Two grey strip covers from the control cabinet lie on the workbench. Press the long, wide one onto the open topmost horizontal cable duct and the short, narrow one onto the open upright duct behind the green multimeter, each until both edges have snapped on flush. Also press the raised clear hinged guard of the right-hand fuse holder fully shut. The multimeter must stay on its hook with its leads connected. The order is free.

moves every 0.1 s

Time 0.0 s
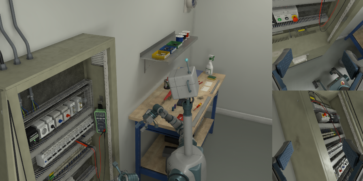C526 R500800695430555455536473411096e591826741 L465799568455556569577486562096e496837490

R501499499 L501499499
R501497499 L501497499
R502493499e503492500 L501493499e504491495
R502487500e506484500 L502488499e508483491
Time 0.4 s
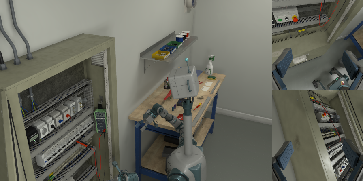C526 R500799694430555455536473411096e591825741 L465797568455556569577486562096e496835489

R503482500e506479500 L503483499e509479491
R502479499e505476500 L502479499e508475492
R501475499e504473500 L501475499e507471493
R501472499e502471500 L501472499e505468493
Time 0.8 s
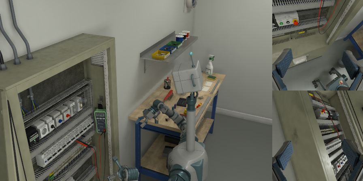C526 R501789694430555455536473411096e594814741 L465788567455556569577486562096e500824485

R501471500e500472500 L501471500e504469494
R501473500e500474500 L501473500e504471495
R501476500e502476499 L501476499e505475496
R501476499e501476500 L501476499e504475496
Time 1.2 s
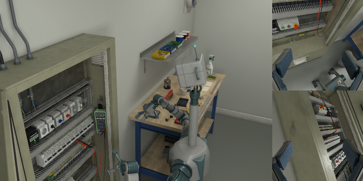C526 R501778695430555455536473411096e594802741 L465777567455556569577486562096e502811483

R501478499e501478500 L501477499e504477497
R501478500e501479499 L501478499e504477497
R501477500e501478499 L501478500e504476497
R501476499e501477500 L501477500e503475497
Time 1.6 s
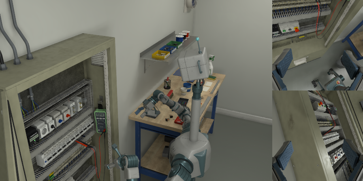C526 R501769694430555455536473411096e595792740 L465767568455556569577486562096e503800481

R501478499e501478500 L501478499e503477498
R501477500e500478500 L501477499e503476498
R501477500e501477500 L501476500e503475497
R501476500e501476500 L501476500e503474497
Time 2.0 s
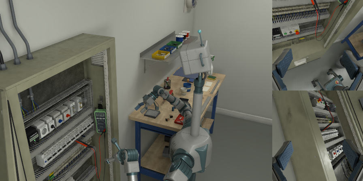C526 R501759694430555455536473411096e596782740 L465758568455556569577486562096e505789480

R501476500e500476500 L501476499e503475497
R501476500e501477500 L501477499e503475497
R501477499e501477500 L501477499e503475497
R501477499e501477500 L501477499e503475497
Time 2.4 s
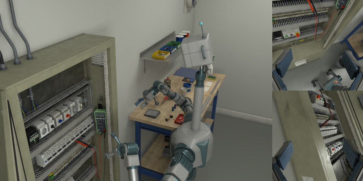C526 R500750694430555455536473411096e596771740 L465748567455556569577486562096e506778479

R501477499e502476500 L501477500e504474496
R502480500e504477500 L501480500e505476496
R502484500e505479500 L502484499e506480496
R501489499e503486500 L502489499e505486495
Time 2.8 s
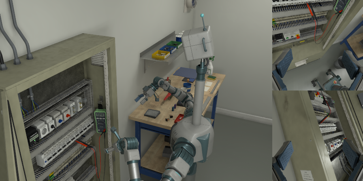C526 R500742695430555455536473411096e598761740 L465741567454556569577486562096e508768477

Re501494500 Le503492496
hold
hold
hold
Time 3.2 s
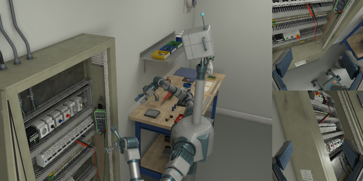C526 R500742694430555455536473411096e599759740 L465741568455556569577486562096e509765476

R502498500
hold
L501498499 B498497499
B493491498
B486483496
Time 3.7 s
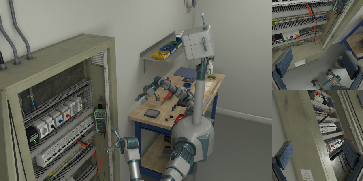C526 R502742695430556455536473411096e601759741 L466741568455556570578486561096e510765477

B480475493
B474468491
B469462490
B465457489
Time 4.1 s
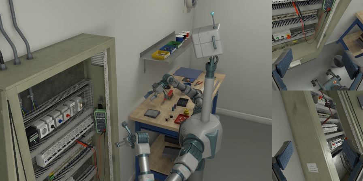C526 R521742708429556457534473410096e620759750 L482741582457556571579486559096e521765488

B461453487
B458450486
B456449486
B456448486
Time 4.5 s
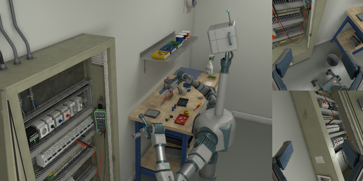C526 R550742726427555460530473409096e649759763 L506740602460556572582486556096e540765505

B456448485
R501498498 B457448485
B459450486
B462454488
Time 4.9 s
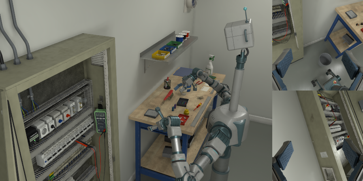C526 R580742742425555463526473407096e679759775 L530740620463556574584486553096e561765522

B466458489
B470464490
B475470492
B481477494
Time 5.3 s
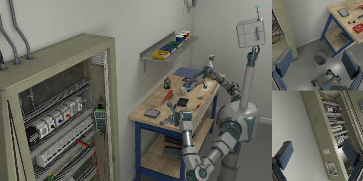C526 R601742753424555465523472407096e702759783 L548740633465556575585487550096e577766533

B487484495
B494492497
B498497499
B500495500
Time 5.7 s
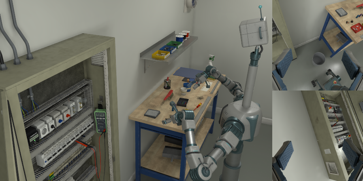C526 R605742755424555466523473406096e707760785 L550740635465556575586486550096e581766536

B500490501
B501483501
B501478500
B500472500
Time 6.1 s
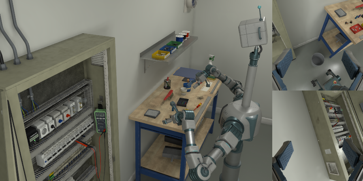C526 R607741759424556466523473406096e711759790 L552741639465556576586486550096e583765542

B500467500
B500463500
B500460500
B500456500
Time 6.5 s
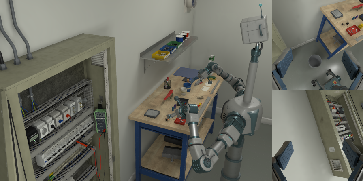C526 R615742776424555465523473406096e719759804 L561740656465556575586486550096e590765557

B500451500
B500447500
B500443500
B500440500
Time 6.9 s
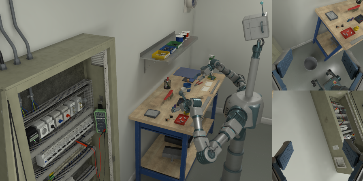C526 R625742796424555466523473406096e729759824 L571741675465556575586486550096e600765577

B500436500
B500433500
B500431500
B500429500
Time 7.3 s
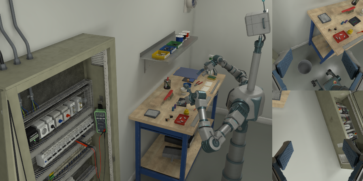C526 R638742822424555466523473406096e742759850 L584741702465556575586486550096e613765602

B500428500
B500426500
B500425500
B500425500
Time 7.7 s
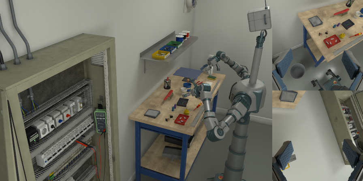C526 R652742851424555466523473406096e755759878 L598741730465556575586486550096e627765630

B500425500
B500425500
B500425500
B500426500
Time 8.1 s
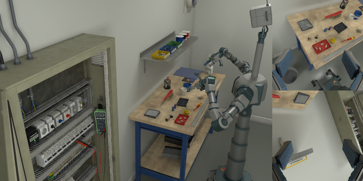C526 R667742880424555465523473406096e769759907 L613740760465556575586486550096e642765659

B500428500
B500430500
B500432500
B500434500
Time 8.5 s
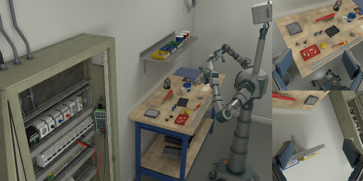C526 R681742907424555465523473407096e783759935 L627740787465556575586486550096e655765686

B500437500
B500440500
B500443500
B500447500
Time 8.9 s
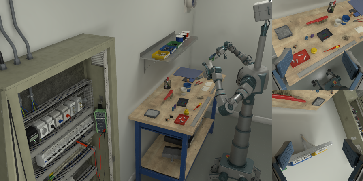C526 R691742928424555465523473407096e795759958 L637740808465556575586486550096e667765710

B500451500
B500456500
B500460500
B500465500
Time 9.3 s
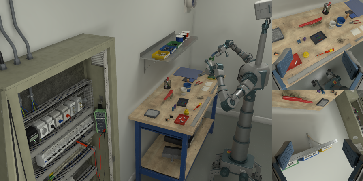C526 R701742947424555465523473407096e803759976 L646740827465556575586486550096e676765727

B500469500
B500475500
B500480500
B500485500
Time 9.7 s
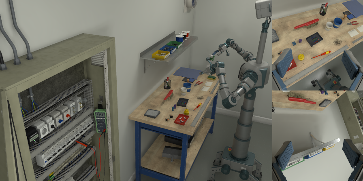C526 R705742956424555465523473407096e808759986 L651740836465556575586486550096e681766737

B500490500
hold
hold
hold
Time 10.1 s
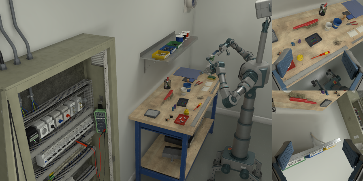C526 R706742957424555465523473407096e809759988 L652740837465556575586486550096e682766739

hold
R500497497499499501500
R500496494497497502500e500501500
R498495489495495504500e499501500
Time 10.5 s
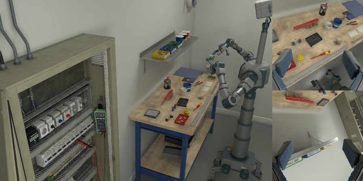C526 R705741955424553462526471408096e809759988 L651740837465556575586486550096e682765740

R496492483492494506500e497502500
R495488478489492507500e494504500
R494483474487490509500e495504501
R493479473484490511500e495505501
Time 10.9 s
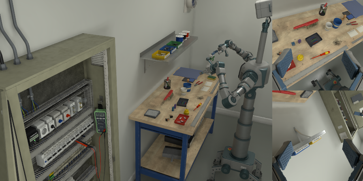C526 R702736945425536445541460418096e808760988 L652740837465556575586486550096e682765740

R493475473481491512500e492508500
R492471476477493512500e492507500
R491468482474495512500e493506500
R489467490472498512500e492507500
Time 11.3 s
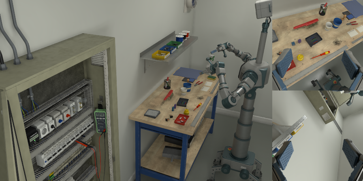C526 R698724936427501431556444439096e805762988 L651740837465556575586486550096e682765740

R485467500470502511500e492507500
R480472511468506507500e490508500
R475481522467510503500e488510499
R470494531467514498500e489509499
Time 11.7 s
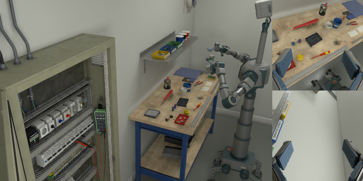C526 R688714942422466447556425464096e801765988 L651740837465556575586486550096e682765740

R465510537468518492500
R462529540470521486500e488509499
R463550539473522479500e489509499
R466572534476521471500e489507499
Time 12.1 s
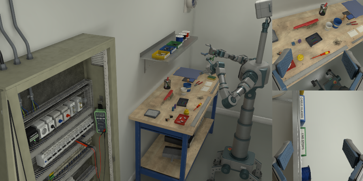C526 R672730959404474487528405487096e797768988 L651740837465556575586486550096e682765740

R475586527480519465500e489506499
R488596519485517460500e489504499
R503596515489516458500e491501500
R517587517492515459500e493498501
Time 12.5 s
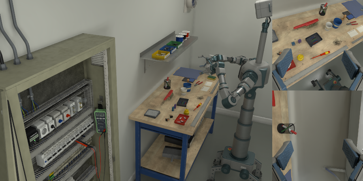C526 R668770967405529512472404508096e793770988 L651740837465556575586486550096e682765740

R529574521495516461500
R539561524497516463500
R545550525498516465500
R550540522499514466500
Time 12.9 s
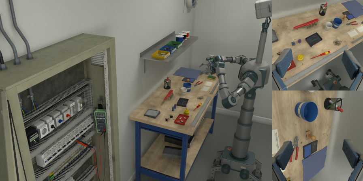C526 R682793976433569527435428521096e793768988 L651740837465556575586486550096e682765740

R552532518499513468500
R552524515499511470500
R551517512500510472500e497493501
R548510509500509474500e496494501
